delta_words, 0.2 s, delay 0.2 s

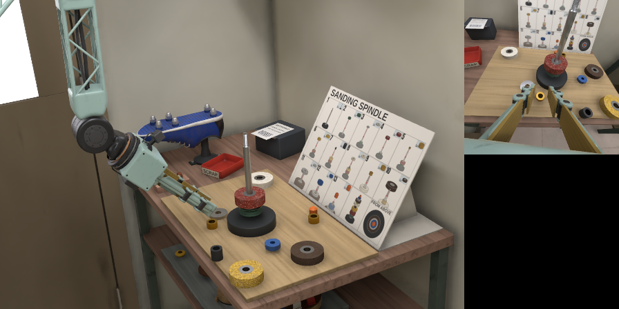R -131 771 1448, 66 72 23, 34 -1 -94, 36. Camera 858, -3 41 91, 100 8 0

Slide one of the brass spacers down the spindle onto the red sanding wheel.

R right 10 down 38 away 4 tipaway 0
